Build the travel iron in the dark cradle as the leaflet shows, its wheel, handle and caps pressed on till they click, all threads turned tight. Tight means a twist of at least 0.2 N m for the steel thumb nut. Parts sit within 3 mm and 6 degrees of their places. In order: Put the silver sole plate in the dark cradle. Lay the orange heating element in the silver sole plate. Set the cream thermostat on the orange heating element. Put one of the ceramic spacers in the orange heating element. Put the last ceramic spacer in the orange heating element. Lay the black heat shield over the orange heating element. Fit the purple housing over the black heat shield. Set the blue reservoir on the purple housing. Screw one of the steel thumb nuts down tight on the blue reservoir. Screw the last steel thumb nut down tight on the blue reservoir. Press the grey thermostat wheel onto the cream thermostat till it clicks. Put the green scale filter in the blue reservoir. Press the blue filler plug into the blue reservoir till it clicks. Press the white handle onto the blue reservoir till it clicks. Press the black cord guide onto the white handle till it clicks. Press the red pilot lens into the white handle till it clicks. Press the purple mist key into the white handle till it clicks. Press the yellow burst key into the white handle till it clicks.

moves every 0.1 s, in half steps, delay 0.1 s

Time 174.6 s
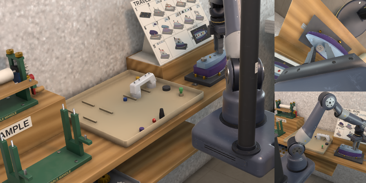C525 R576686728500600500534500406034e578584656

R500500500500384500500
R500500500500382500500
R500498497500386500500
R500498497500386500500
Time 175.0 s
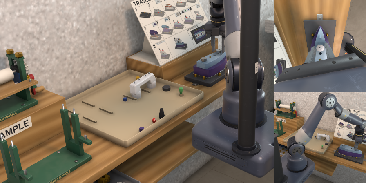C525 R575686728500600500594500465034e578584656

R501498499500382500500
R500500500500382500500
R501500499500384500500
R500500497500382500500
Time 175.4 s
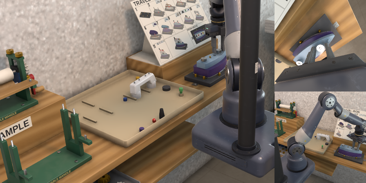C525 R576686728500600500587500549034e578584656

R501498499499382499500
R500498500499384499500
R500500500500384500500
R500500497500384500500
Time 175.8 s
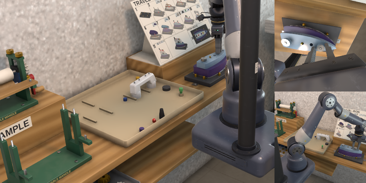C525 R576686728500600500518500598034e578584656

R500498497500384500500
R500498500500382500500
R500498500500386500500
R501500499500394500500
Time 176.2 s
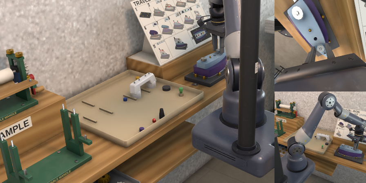C525 R576686728500600500436500577034e578584656

R501500499500432500500
R501498499500476500500
hold
hold
